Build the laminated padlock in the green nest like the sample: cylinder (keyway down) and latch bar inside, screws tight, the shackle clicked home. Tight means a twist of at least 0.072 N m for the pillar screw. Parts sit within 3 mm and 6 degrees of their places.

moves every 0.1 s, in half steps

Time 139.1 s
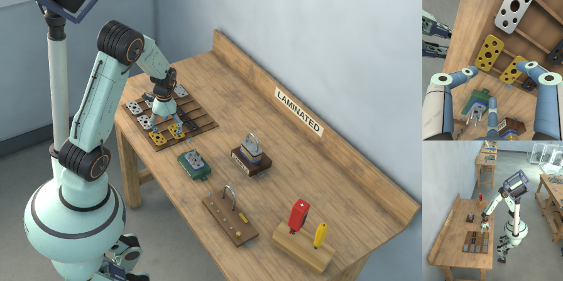C545 R468805577501600499585500553084t500462647i548528647m452528647e445676525

R425516578
R425516578502498501500
R428520573
R448532555
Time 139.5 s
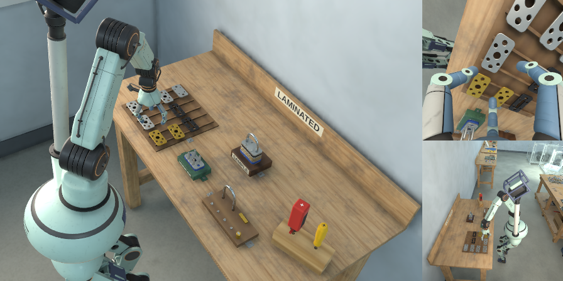C545 R452809593501600499584500554084t500462647i548528647m452528647e441681537

R469538533
R488526516
R497508505
hold
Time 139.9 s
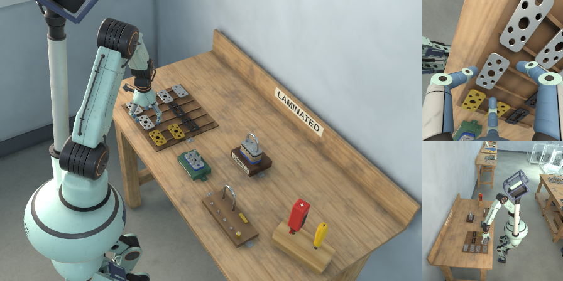C545 R448815598500600500584500554084t500462647i548528647m452528647e440685543

hold
hold
R499514498
R499528498
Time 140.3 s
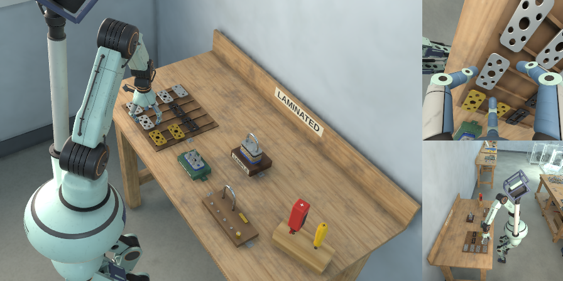C545 R448815598500600500584500554084t500462647i548528647m452528647e440685543

R500530500
R500524500
R500514500
hold
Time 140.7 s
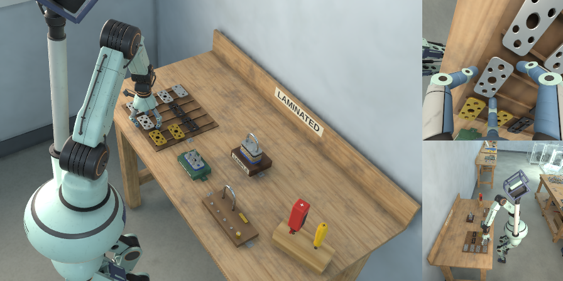C545 R448821598500600500584500554084t500462647i548528647m452528647e441688546

hold
Rt500506500i493496500m505496500
Rm507496500
Rt500506500
Rt500505500i497498500m504498500
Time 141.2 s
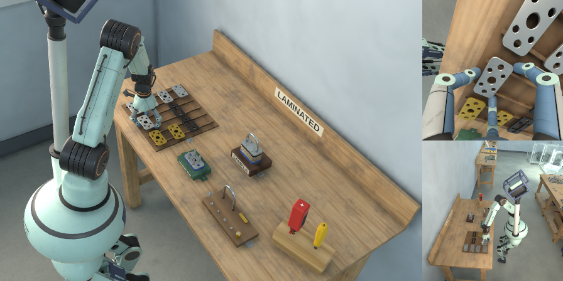C545 R448821598500600500584500554072t500468647i543524647m457525647e441688546

Ri498499500m504498500
Rt500505500i496499499m505497499
Rt500506499m505496499
Rt500508498i495498499m506495499
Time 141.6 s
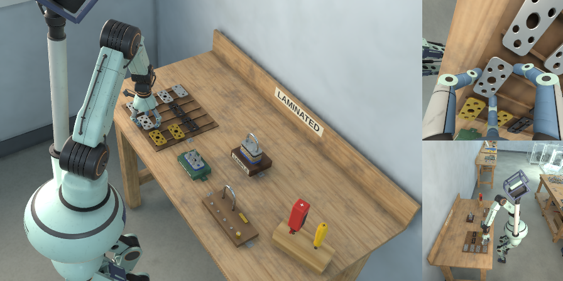C545 R448821598500600500584500554068t500470647i541525647m458525647e441688546

Rt500508498i495497499
Rt500509497i495495499m505494499
Ri495494500
hold
R501498498
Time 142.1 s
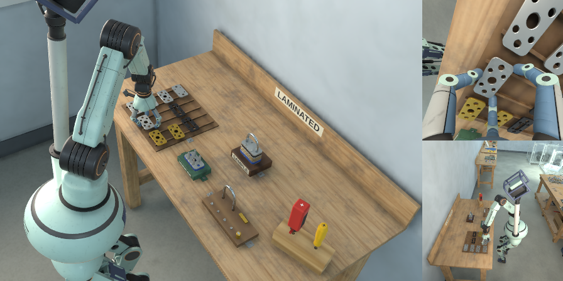C545 R448821598500600500584500554068t500472647i541525647m458525647e441688546

R508482492
R516468483
R531464467
R545468453
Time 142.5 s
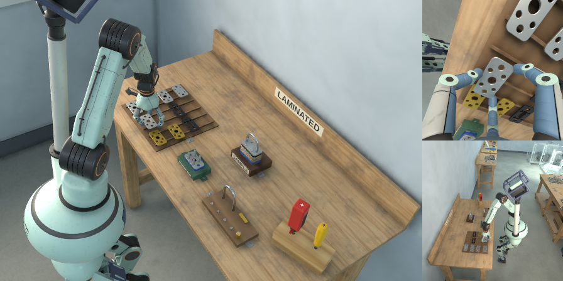C545 R453815592500600500584500554068t500472647i541525647m458525647e442684541

R561470440
R565474433
R568474428
R568474428
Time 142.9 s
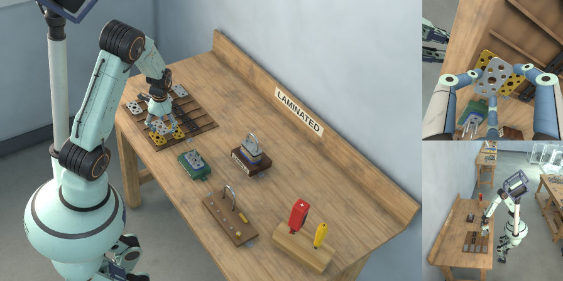C545 R467809578500600501584500554068t500472647i541525647m458525647e446678529

R570474428498498499500
R570476428
R570476428
R570474428
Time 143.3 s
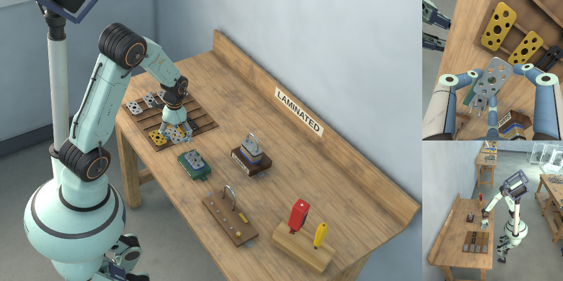C545 R482803562500600500584500555068t500472647i541525647m458525647e448674518

R568476430
R568480430
R564488436
R557500441
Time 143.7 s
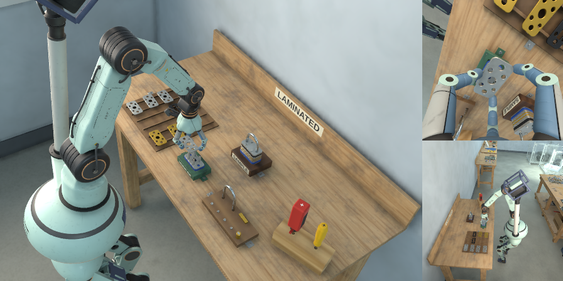C545 R496800547500600500584500555068t500472647i541525647m458525647e449673510

R541520460
R523532477
R510522491
R503508497
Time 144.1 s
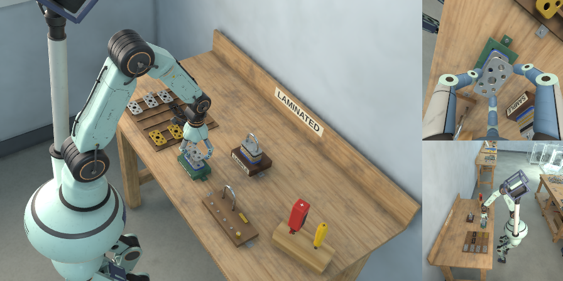C545 R500805542500600500584500555068t500472647i541525647m458525647e454675511

hold
hold
hold
R498506501
R498514501
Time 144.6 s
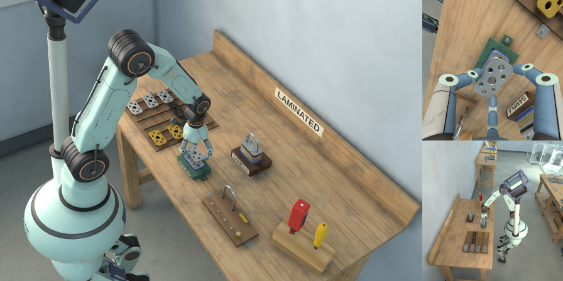C545 R500806542500600500584500555068t500472647i541525647m458525647e455675511

R500524500
R500530500
R500534500
R500534500
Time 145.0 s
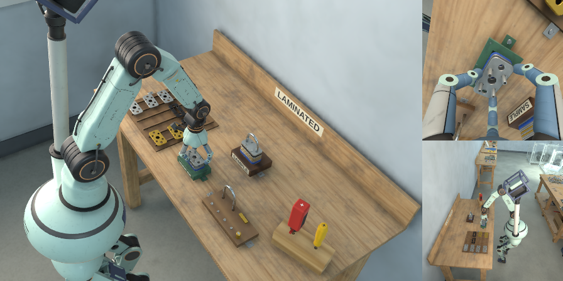C545 R500812542500600500584500555068t500472647i541525647m458525647e458678513

R500522500
R500508500
hold
hold
R500500500t500495500i507504500m493504500
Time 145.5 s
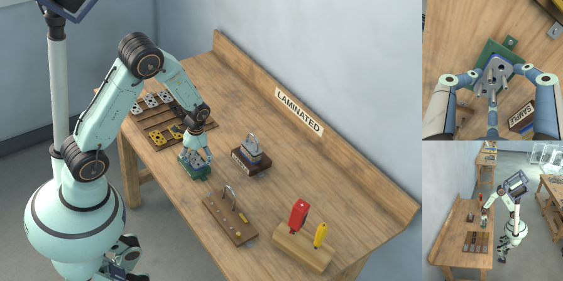C545 R500814542500600500584500555068t500472647i541525647m458524646e460679515

Rt500496499
hold
Rt500495500i505503500m495503500
Rt500494500i502500500m498501500
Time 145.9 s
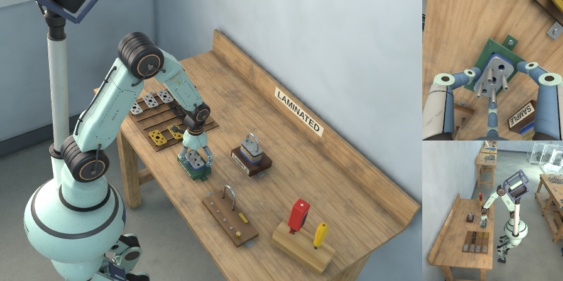C545 R500814542500600500584500555083t500466646i548529647m451529647e460679515

Rm499500500
Rm501499500
hold
hold
R498478501
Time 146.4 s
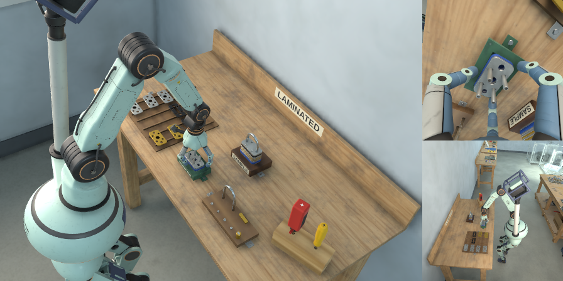C545 R500814542500600500584500555085t500462646i549529647m451528647e460679515

R497454503
R489438507
R478438518
R454460539
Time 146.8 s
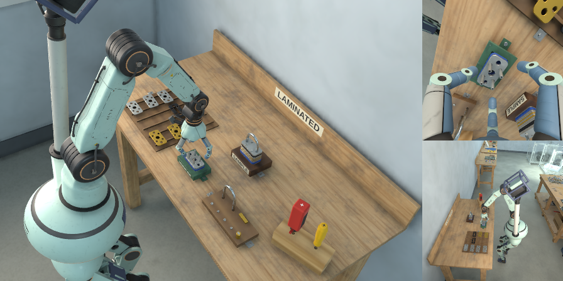C545 R498804544500600500584500555085t500462646i549529647m451528647e452674510

R432486557
R421506569
R418516572
R417520570
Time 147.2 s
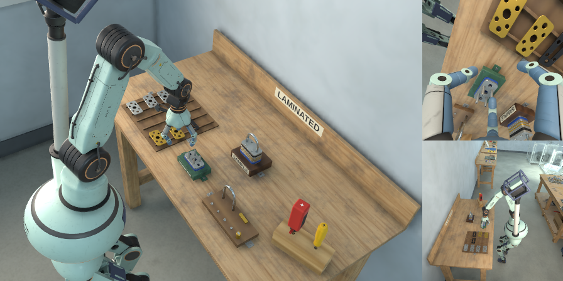C545 R482802558501600499584500555085t500462646i549529647m451528647e447673515

R417522570
R423526568
R431534560
R453544539
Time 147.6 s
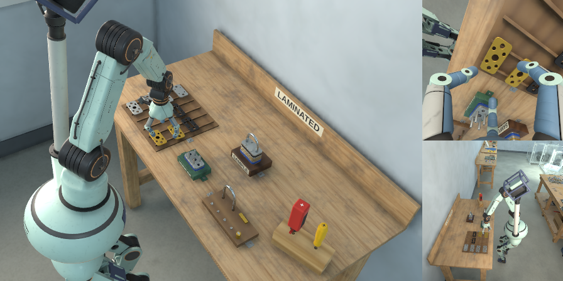C545 R465808573501600499584500555085t500462646i549529647m451528647e445676525

R475548521
R492532508502502501500
R499510502
hold
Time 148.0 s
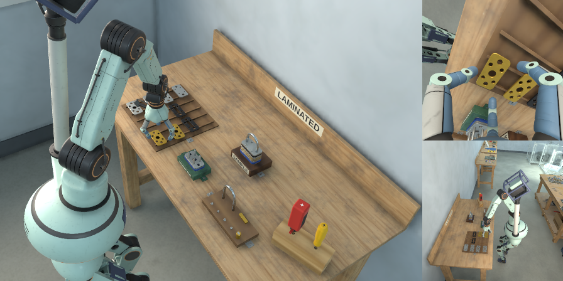C545 R462815576500600500584500554085t500462646i549529647m451528647e446679530

hold
hold
R500514500
R502528499
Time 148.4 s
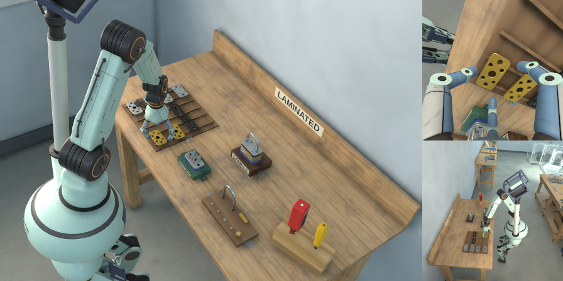C545 R462816576500600500584500554085t500462646i549529647m451528647e446680531

R502530501498500501500
R501522502
R500512500
hold
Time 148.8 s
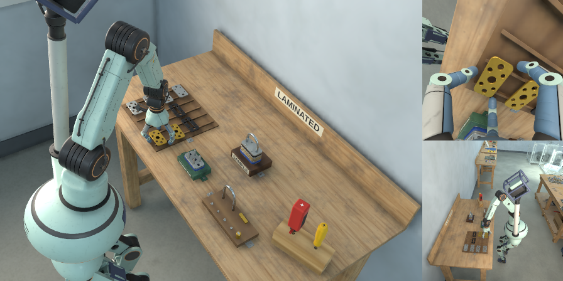C545 R462821576500600499584501554085t500462646i549529647m451528647e448682535

hold
hold
Rt500505501i493496500m507496500
hold
Rt500505501i493496500m507496500
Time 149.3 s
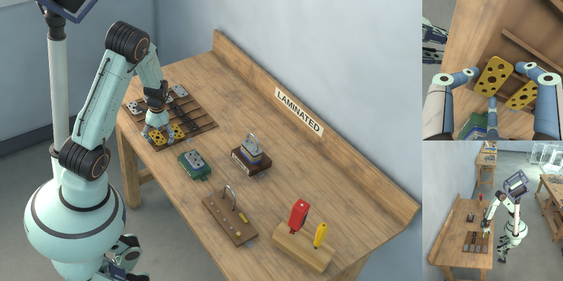C545 R462821576500600499584500554076t500465647i545526647m456526647e448682535

Rt500506500
hold
Rt500504499m502499500
Rt500506499i497498499m503498500
Rt500508498i497497499m504497500
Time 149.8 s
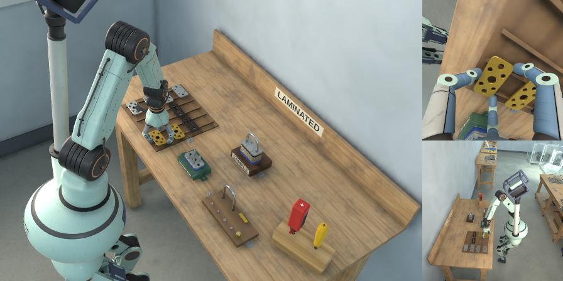C545 R462821576500600499584500554069t500471647i542525647m458525647e448682535

Rt500509497i496496499m505496499
Rt500509497i495494500m506495500
Rt500509496
Ri496493499m505493499
R500496500
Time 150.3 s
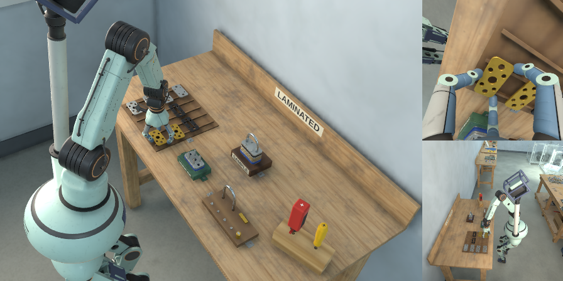C545 R462821576500600499584500554068t500472646i542525647m459525647e448682535

R502478499
R505458495
R515448486
R528448474
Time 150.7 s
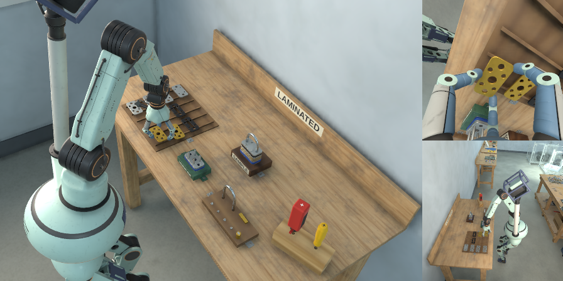C545 R464813574500600500584500554068t500471646i542524646m459525647e446678529

R546454461
R559462449
R569472440
R574478435
